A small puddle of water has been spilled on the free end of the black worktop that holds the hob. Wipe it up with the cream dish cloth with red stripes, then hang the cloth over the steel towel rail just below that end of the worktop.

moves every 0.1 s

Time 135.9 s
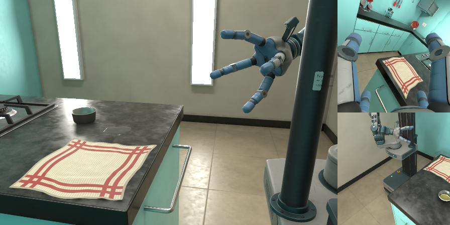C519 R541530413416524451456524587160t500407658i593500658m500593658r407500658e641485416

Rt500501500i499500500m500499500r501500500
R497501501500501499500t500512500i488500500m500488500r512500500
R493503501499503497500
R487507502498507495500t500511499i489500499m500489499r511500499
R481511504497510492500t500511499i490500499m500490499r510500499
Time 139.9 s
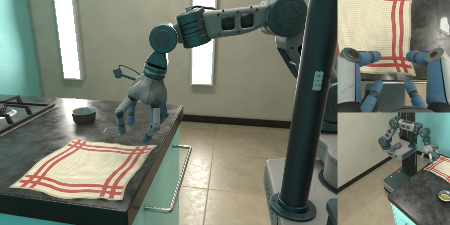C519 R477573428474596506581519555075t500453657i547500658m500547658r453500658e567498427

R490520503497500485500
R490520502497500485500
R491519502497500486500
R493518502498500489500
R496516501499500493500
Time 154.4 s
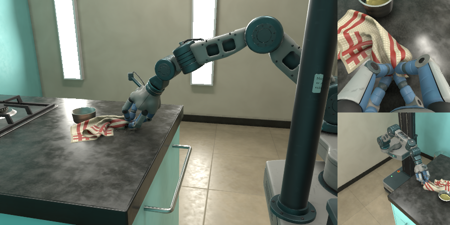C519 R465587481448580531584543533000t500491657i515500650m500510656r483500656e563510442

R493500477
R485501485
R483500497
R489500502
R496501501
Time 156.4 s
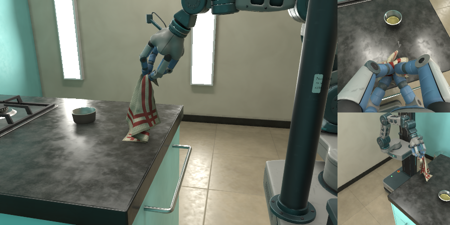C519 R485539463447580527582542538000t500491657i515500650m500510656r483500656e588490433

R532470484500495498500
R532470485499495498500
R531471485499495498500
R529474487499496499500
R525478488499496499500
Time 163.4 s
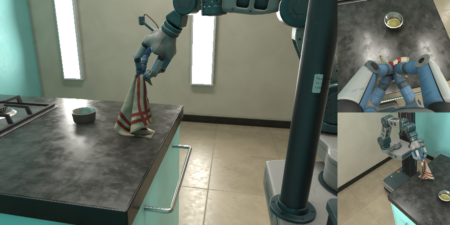C519 R477544472447582523581541542000t500491657i515500650m500510656r483500656e582493437

R482544512501507502500
R483545511501507501500
R483545511501507501500
R482544511501506502500
R483541511501506502500
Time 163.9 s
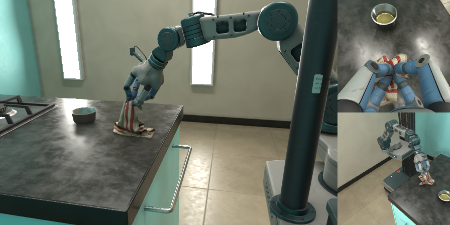C519 R467568479449580530585542532000t500491657i515500650m500510656r483500656e570501439

R482535511501504501500
R481530511500503501500
R481526512
R482523512
R483521512501500500500
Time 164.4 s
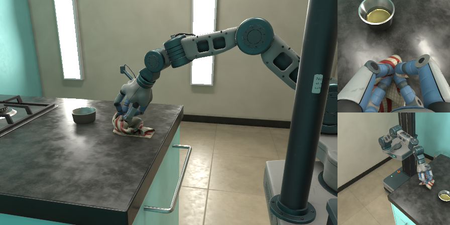C519 R457583485450580532586542529000t500491657i515500650m500510656r483500656e557510443

R485518514
R491512518
R500506521
R511502518
R520501513
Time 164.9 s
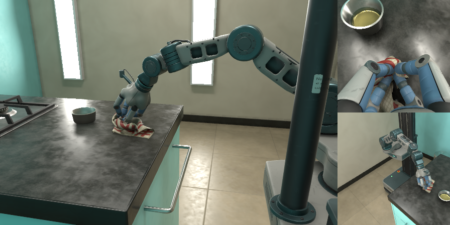C519 R457587494449580533586542529000t500491657i515500650m500510656r484500656e553515447

R525501504
R526501496
R525501488e522492494
R523501483
R520501479
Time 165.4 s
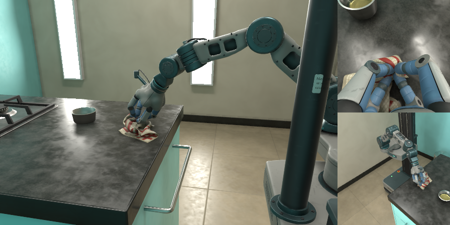C519 R470587490449579533586543529000t500491657i515500650m500510656r484500656e565510446

R515501476
R511501474
R507501472
R499501474
R490501477
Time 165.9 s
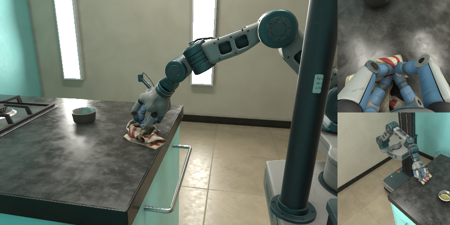C519 R473587476449580533586543529000t500491657i515500650m500510656r484500656e570506439

R482501483
R478501491
R476501503
R476501513
R479501520
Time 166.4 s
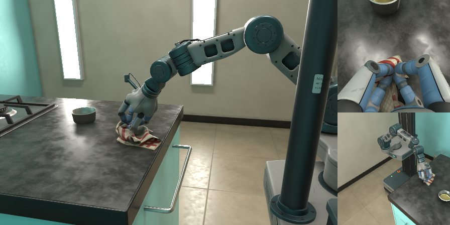C519 R462587476450580532586542529000t500491657i515500650m500510656r484500656e561509438

R483501524
R489501526
R496501526
R506501522
R516501516
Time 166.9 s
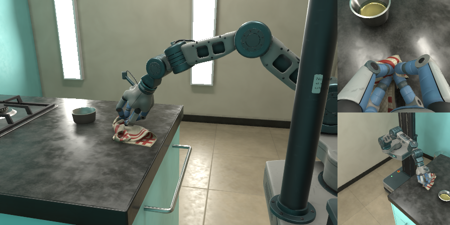C519 R460587488449580532586542529000t500491657i515500650m500510656r484500656e557513444

R521501505
R521501494
R517501485
R514501481
R510501483
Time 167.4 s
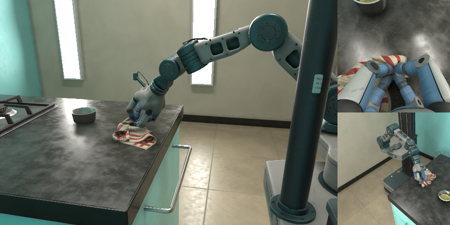C519 R469587482449580533586543529000t500491657i515500650m500510656r484500656e565508442

R506500489
R502501495
hold
R500501499
hold
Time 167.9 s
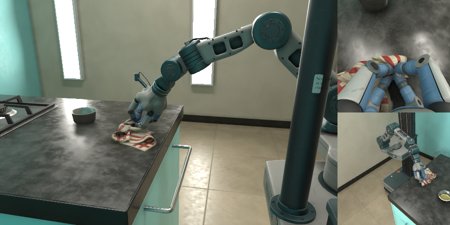C519 R470587480449580533586543529000t500491657i515500650m500510656r484500656e567507440

R500499499
R502493498
R504485496
R508471494
R512460492
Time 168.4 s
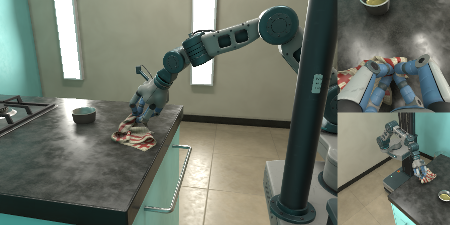C519 R473579478449580533586543529000t500491657i515500650m500510656r484500656e570504439

R513454491
R514454491
R514455489
R515456489500499500500
R517458488500498499500
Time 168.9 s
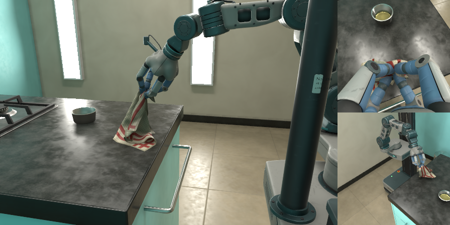C519 R481555472449580532585543530000t500491657i515500650m500510656r484500656e582494435

R519461487499497499500
R521463484499496499500
R523465483500495499500
R525467483500495499500
R525468482499494499500
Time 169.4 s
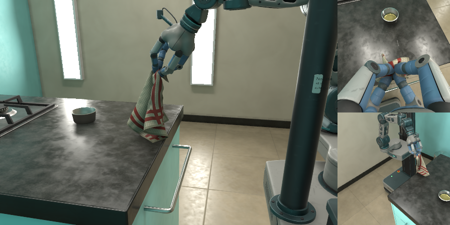C519 R493536463447580527583542537000t500491657i515500650m500510656r484500656e596489432

R525469482499494499500
R524471482499494498500
R522474485500495498500
R518477487500495499500
R514482489499496499500
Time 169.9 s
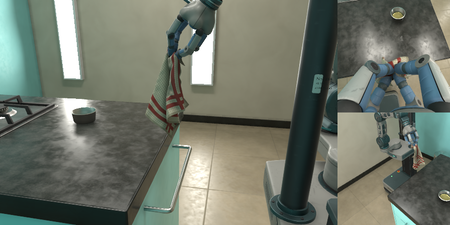C519 R504522455446581521579541545000t500491657i515500650m500510656r484500656e607486430

R511486491499497499500
R507491494
R505494497500499500500
R502497499
hold
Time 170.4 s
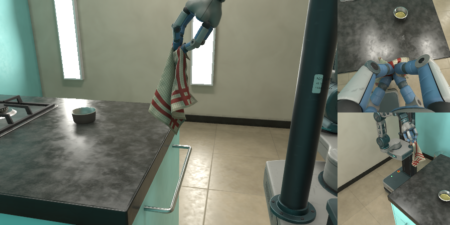C519 R507518452446582519578541547000t500491657i515500650m500510656r484500656e610486430

hold
hold
hold
hold
hold
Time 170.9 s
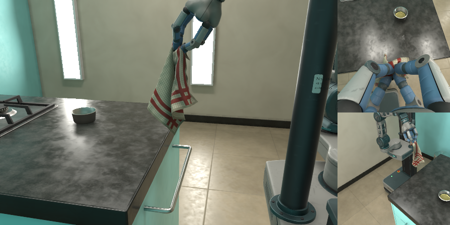C519 R507518452446582519578541547000t500491657i515500650m500510656r484500656e610486430

hold
hold
hold
hold
hold
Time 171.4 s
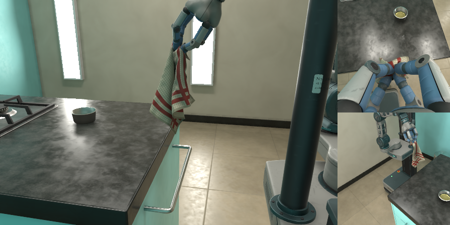C519 R507518452446582519578541547000t500491657i515500650m500510656r484500656e610486430

hold
hold
hold
hold
hold
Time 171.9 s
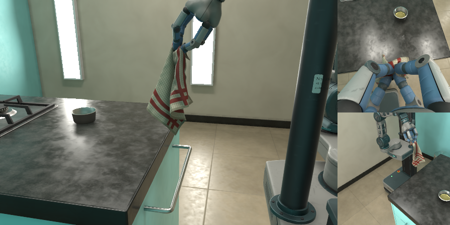C519 R507518452446582519578541547000t500491657i515500650m500510656r484500656e610486430

hold
hold
hold
hold
hold
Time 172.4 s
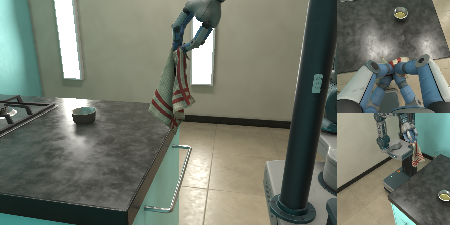C519 R507518452446582519578541547000t500491657i515500650m500510656r484500656e610486430

hold
hold
hold
hold
hold
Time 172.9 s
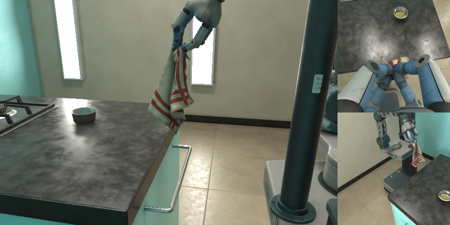C519 R507518452446582519578541547000t500491657i515500650m500510656r484500656e610486430

hold
hold
hold
hold
hold
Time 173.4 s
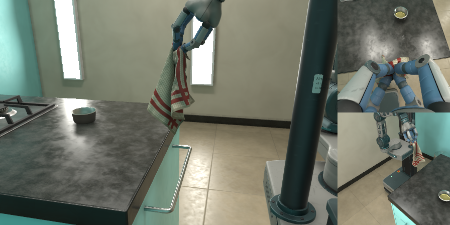C519 R507518452446582519578541547000t500491657i515500650m500510656r484500656e610486430

hold
hold
hold
hold
hold
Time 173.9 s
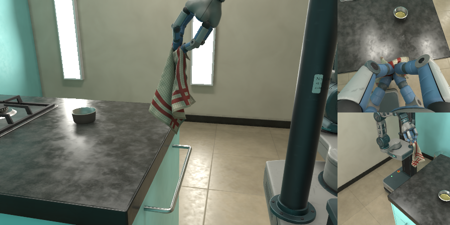C519 R507518452446582519578541547000t500491657i515500650m500510656r484500656e610486430

hold
hold
hold
hold
hold
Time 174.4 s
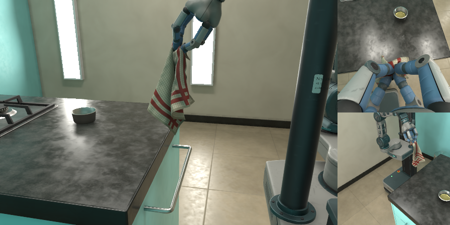C519 R507518452446582519578541547000t500491657i515500650m500510656r484500656e610486430

hold
hold
hold
hold
R500506500
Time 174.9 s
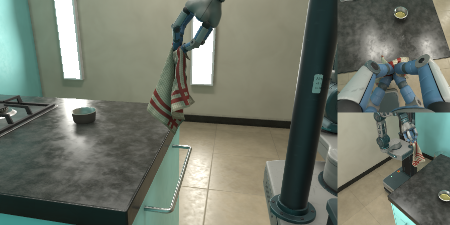C519 R507519452446582519578541547000t500491657i515500650m500510656r484500656e610486430

R499514500
R497524500
R496533500
R496538501
R497538501
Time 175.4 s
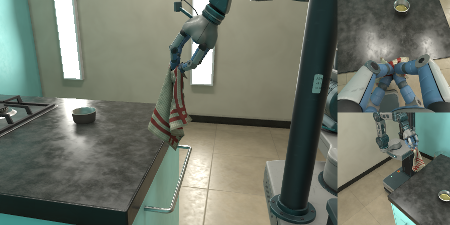C519 R505535453446582520579540547000t500491657i515500650m500510656r484500656e611486430

R497538501
R497538500
R498539501
R498540501
R498540500
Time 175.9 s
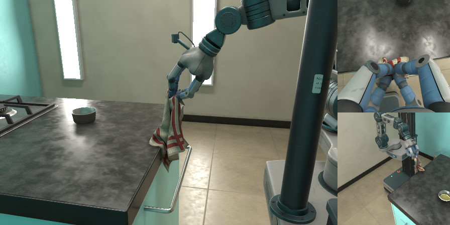C519 R504556453446582520579540547000t500491657i515500650m500510656r484500656e609487430

R499540500e490506498
R499540500
R501540500
R500540500
R502540500
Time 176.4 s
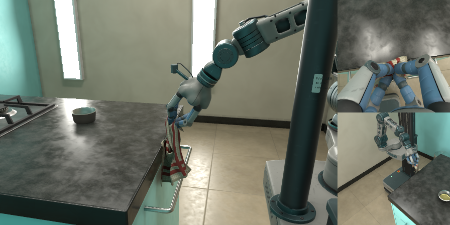C519 R504578453446582519579540547000t500491657i515500650m500510656r484500656e602490430

R505538499
R505538499
R506538499
R507537499
R510534498
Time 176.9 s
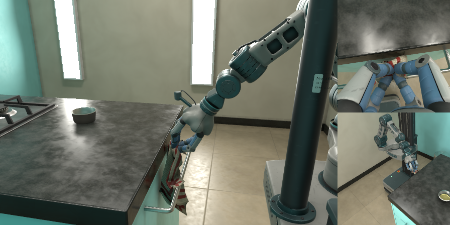C519 R507598452446582519578540547000t500491657i515500650m500510656r484500656e594494431

R514531497
R519526496
R523524496
R522524496
R518526496
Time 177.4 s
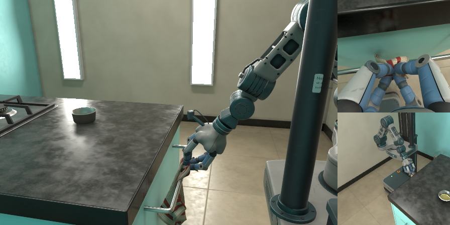C519 R517613450446582520578541547000t500491657i515500650m500510656r484500656e590498430

R513528497
R510529498
R506529499
R503529500
R500529500
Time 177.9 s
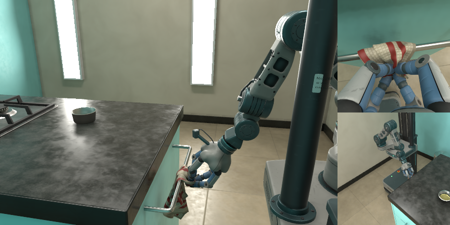C519 R520629450446582520578541547000t500491657i515500650m500510656r484500656e581507431

R500529500
R501528499
R501526499
R501520500
R500512500
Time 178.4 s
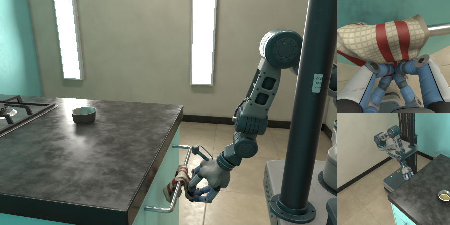C519 R521642449446582519578540547000t500491657i515500650m500510656r484500656e572518432

R500506500
hold
hold
hold
hold
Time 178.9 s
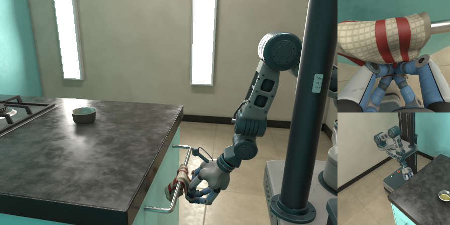C519 R521643449446582519578541547000t500491657i515500650m500510656r484500656e571519432

hold
hold
hold
hold
hold
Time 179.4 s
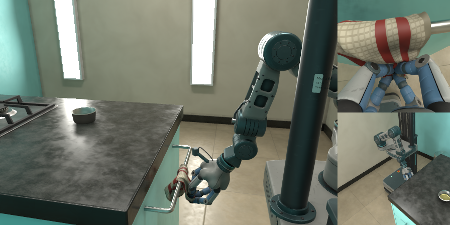C519 R521643449446582519578541547000t500491657i515500650m500510656r484500656e571519432

hold
hold
hold
hold
hold
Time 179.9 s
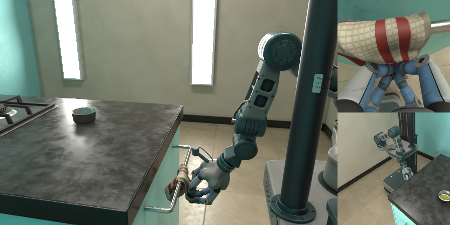C519 R521643449446582519578541547000t500491657i515500650m500510656r484500656e571519432

hold
hold
hold
hold
hold
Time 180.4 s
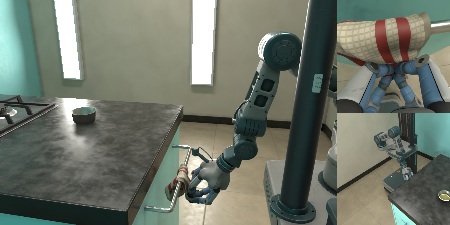C519 R521643449446582519578541547000t500491657i515500650m500510656r484500656e571519432

hold
Rt500524482i482500488m500466472r536500473
R501500500t500496496i505500501m500496493r508500493
Rt500462502i534500508m500535502r471500502
Rt500456502i544500508m500544503r457500502
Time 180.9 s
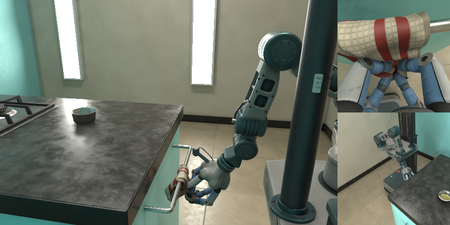C519 R521643449446582519578541547034t500471658i531500655m500524657r473500657e572519432

Rt500462502i540500505m500552501r453500501
Rt500478498i521500500m500528499r475500499
Rt500490499m500512499r492500499
Ri502500500m500501500
hold
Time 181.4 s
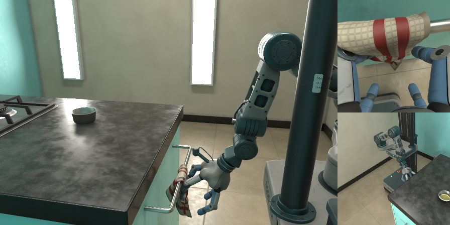C519 R521643449446582519578541547101t500440658i560500657m500560657r440500657e572519432

hold
R501500500
R502500499
R503500499
R503499500
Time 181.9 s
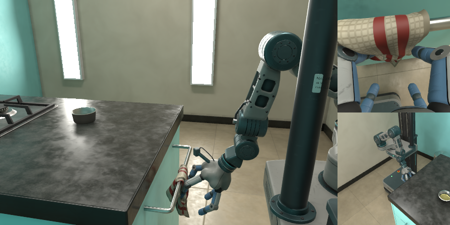C519 R522643449446582519578541547101t500440658i560500657m500560657r440500657e572519432

R503500500
R503500499
R503500499
R504499499
R506496499
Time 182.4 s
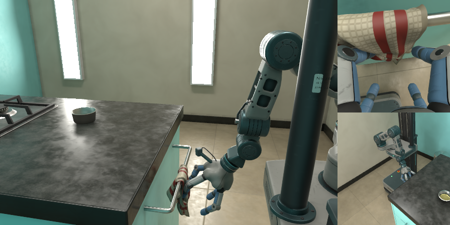C519 R524642449446582519578540547101t500440658i560500657m500560657r440500657e572519432

R509491498
R513487497
R516484497
R516481497
R515477497
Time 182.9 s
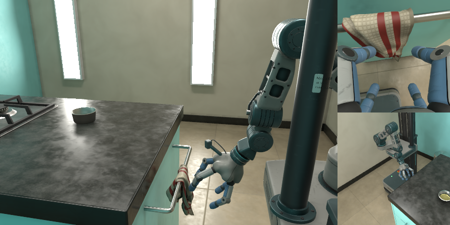C519 R531634447446582520578541547101t500440658i560500657m500560657r440500657e580511430

R513471497
R510463498
R507457499
R506454499e551471492
R505453499e553476490
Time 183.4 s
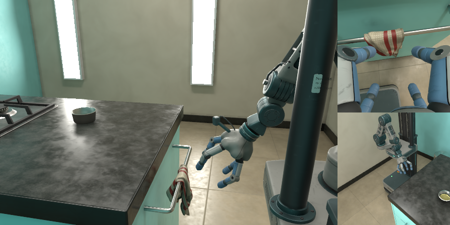C519 R536612446446582520578541547101t500440658i560500657m500560657r440500657e600496427

R505454499
R504463499
R503475500
R501485500
hold
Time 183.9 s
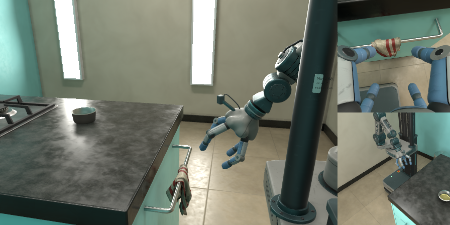C519 R538597446446582519578541547101t500440658i560500657m500560657r440500657e618488424

hold
R500500500
hold
hold
hold
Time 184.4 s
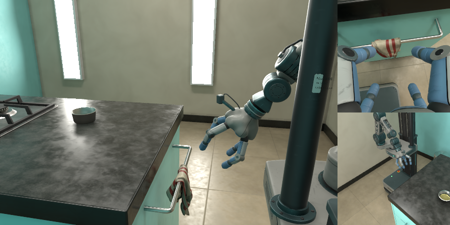C519 R538597446446582519578541547101t500440658i560500657m500560657r440500657e618488424

hold
hold
hold
hold
hold
